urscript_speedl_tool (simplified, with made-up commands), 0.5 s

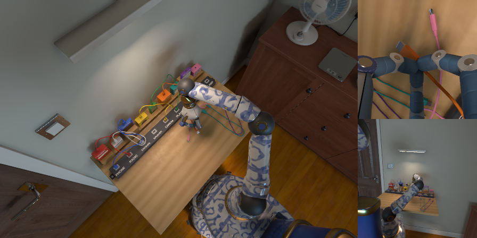R 81 979 375, 19 93 -32, -52 38 77, 1, tips 0 -8 131, 10 3 133, -7 3 133. Base. Camera 1052, 0 92 39, 100 0 0

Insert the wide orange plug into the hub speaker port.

speedl(in_tool([0.164, 0.063, -0.078, -1.71, 0.09, -0.23]), a=5)
rq_move(251)
set_thumb([0.000, 0.006, -0.004])
set_index([-0.006, -0.003, -0.008])
set_middle([0.006, -0.004, -0.008])
set_base([0.000, 0.000, 0.000])
